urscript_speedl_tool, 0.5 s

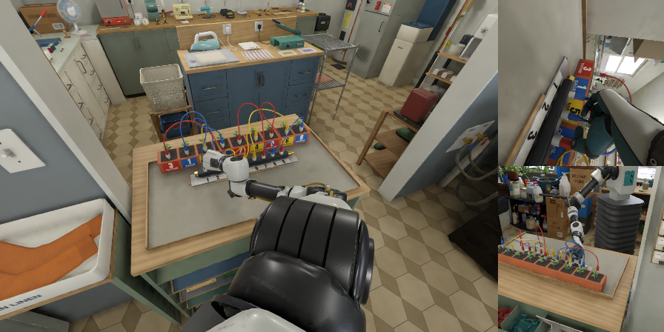R -144 624 653, 0 54 84, -100 -4 3, 10, tips 17 28 106, 18 63 107, 6 43 69, -10 41 62, -21 39 56. Base. Head -64 45. Camera 704, 0 71 70, 100 0 0

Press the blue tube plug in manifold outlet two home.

speedl(in_tool([0.035, -0.026, -0.106, 0.06, -0.10, 0.01]), a=5)
rq_move(179)
set_thumb([0.000, -0.004, -0.001])
set_index([-0.003, 0.010, 0.000])
set_middle([0.000, 0.001, 0.005])
set_ring([0.000, -0.001, 0.004])
set_little([0.000, 0.000, 0.000])
set_base([0.000, 0.000, 0.001])
set_head([0.00, 0.00])
